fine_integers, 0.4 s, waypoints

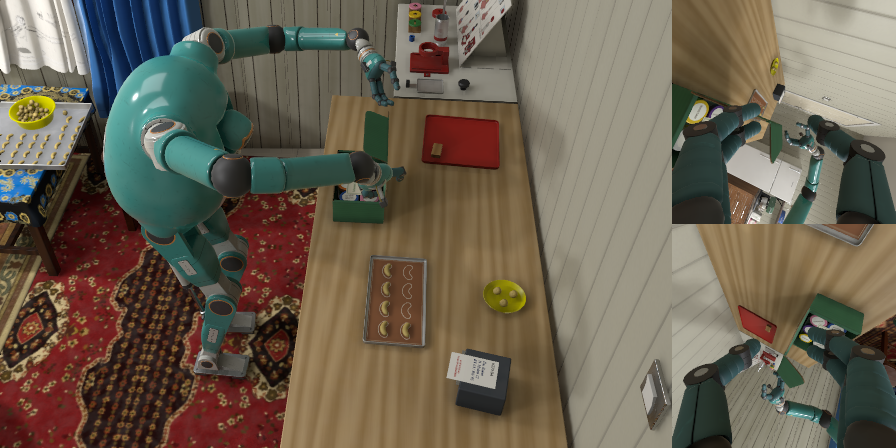R 581 -207 269, 30 59 -75, -86 -17 -48, 52, tips 0 -35 146, 12 34 147, -12 34 147. L 593 205 258, 47 -84 -27, 33 -12 94, 52, tips 0 35 146, 12 -34 147, -12 -34 147. Base. Camera 534 -1634 1573, -4 70 -71, 100 6 0
58105,-20709,26943,-19723,14064,1384,5186,0,-3514,14575,1152,3382,14680,-1152,3382,14679,59276,20523,25808,17208,6705,1950,5199,0,3541,14555,1151,-3367,14675,-1152,-3369,14668,0,0,0

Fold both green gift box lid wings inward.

62897,-17840,24679,-18770,14811,461,5219,0,-3540,14578,1152,3442,14669,-1151,3442,14669,62893,21723,23841,18270,12634,360,5190,0,3521,14563,1152,-3381,14669,-1151,-3364,14661,9,18,-1
